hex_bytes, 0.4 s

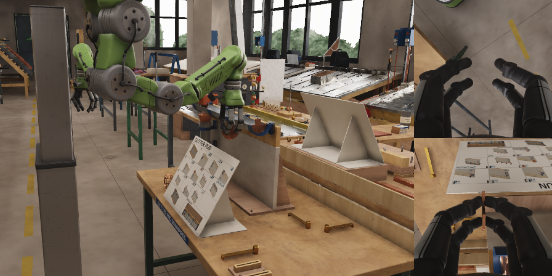R 90 294 1406, -1 100 2, -38 -2 92, 0, tips 19 -5 146, 18 7 146, -18 6 146, -18 -6 145. L -565 295 1860, 0 100 0, -97 0 23, 33, tips 19 24 146, 18 -25 147, -18 -24 147, -18 24 147. Base. Camera 647, 0 22 97, 100 -2 0

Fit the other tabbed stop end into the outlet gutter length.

7FF7E58037F8800800FFF8008008008008008008008008008008008008197EF7EF800800800BC7800800800800800800800800800800800800800899800
